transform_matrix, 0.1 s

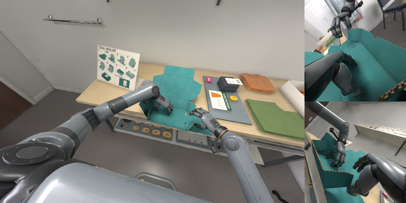R 493 -152 878, 49 43 -76, 57 50 65, 54, tips 17 12 124, 27 82 125, 6 82 125, -16 83 121. L 546 45 818, 1 0 -100, 3 100 0, 67, tips 17 -5 124, 27 -88 125, 6 -88 124, -16 -89 121. Base. Camera 122 18 1409, 64 16 -76, 24 -97 0
right matrix: -0.661 0.572 0.486 0.493 0.750 0.504 0.429 -0.152 0.000 0.648 -0.762 0.878; gripper: 0.054; thumb: 0.017 0.012 0.124; index: 0.027 0.082 0.125; middle: 0.006 0.082 0.125; ring: -0.016 0.083 0.121
left matrix: -1.000 0.031 0.007 0.546 0.031 1.000 -0.003 0.045 -0.008 -0.003 -1.000 0.818; gripper: 0.067; thumb: 0.017 -0.005 0.124; index: 0.027 -0.088 0.125; middle: 0.006 -0.088 0.124; ring: -0.016 -0.089 0.121
base: 0.000 0.000 0.000

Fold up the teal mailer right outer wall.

right matrix: -0.674 0.549 0.494 0.469 0.739 0.498 0.455 -0.174 0.003 0.671 -0.741 0.867; gripper: 0.065; thumb: 0.017 0.006 0.124; index: 0.028 0.088 0.125; middle: 0.006 0.088 0.125; ring: -0.017 0.089 0.121
left matrix: -1.000 0.029 0.001 0.545 0.029 1.000 0.007 0.048 -0.001 0.007 -1.000 0.803; gripper: 0.066; thumb: 0.016 -0.006 0.124; ring: -0.017 -0.089 0.121
